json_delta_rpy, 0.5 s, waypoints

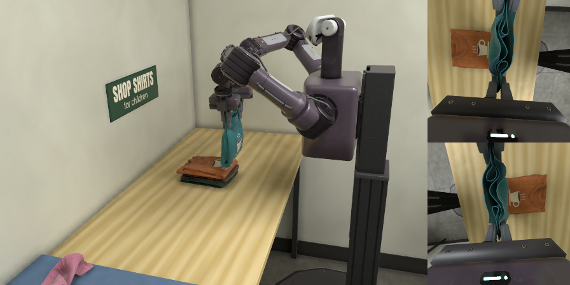R 425 -71 1053, -1 17 -99, 100 0 -1, 7. L 425 58 1054, -1 -17 -99, -100 1 1, 7. Base. Camera -96 1478 1539, 36 -87 -35, -93 -37 -4

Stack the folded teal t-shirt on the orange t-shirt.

{"right": {"position": {"x": -1.2, "y": -8.7, "z": -24.5}, "rotation": {"roll": 0.0, "pitch": -0.3, "yaw": 0.0}, "grip": 0.05}, "left": {"position": {"x": -0.7, "y": -8.7, "z": -24.3}, "rotation": {"roll": -0.5, "pitch": -0.2, "yaw": 0.5}, "grip": 0.04}, "base": {"forward": 0.0, "left": 0.1, "turn_left": 0.0}}
